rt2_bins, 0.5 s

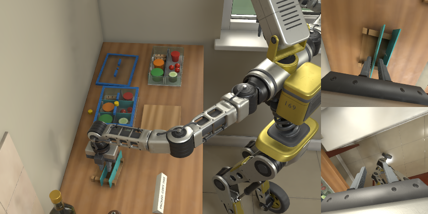R 294 -312 171, 0 0 -100, -84 -55 0, 48. L 338 659 49, 0 0 -100, -86 -51 0, 20. Base. Camera -454 1140 1305, 49 -49 -72, -72 -70 -2

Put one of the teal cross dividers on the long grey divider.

0 128 128 128 128 128 128 144 128 128 128 128 128 128 254 128 128 128
